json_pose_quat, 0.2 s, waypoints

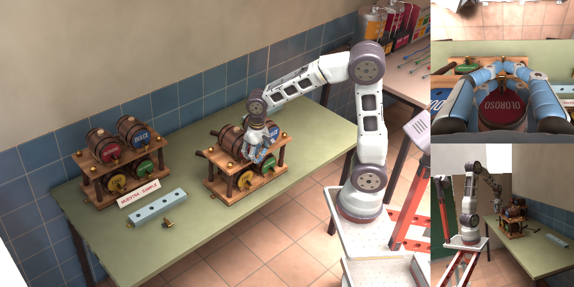R 686 -137 229, -2 0 -100, 81 59 -2, 0, tips 19 -5 146, 18 8 146, -18 14 147, -18 -15 147. Base. Camera 925 1134 1329, -5 -78 -63, -100 6 0
{"arm": {"position": [0.686, -0.137, 0.229], "rotation": [0.010, -0.451, -0.892, 0.005], "gripper": 0.000, "thumb": [0.019, -0.005, 0.146], "index": [0.018, 0.008, 0.146], "middle": [-0.018, 0.014, 0.147], "ring": [-0.018, -0.015, 0.147]}, "base": [0.000, 0.000, 0.000]}

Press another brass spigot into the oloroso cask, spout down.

{"arm": {"position": [0.686, -0.137, 0.228], "thumb": [0.019, -0.003, 0.144], "index": [0.018, 0.004, 0.145], "middle": [-0.018, 0.008, 0.145], "ring": [-0.018, -0.009, 0.145]}}
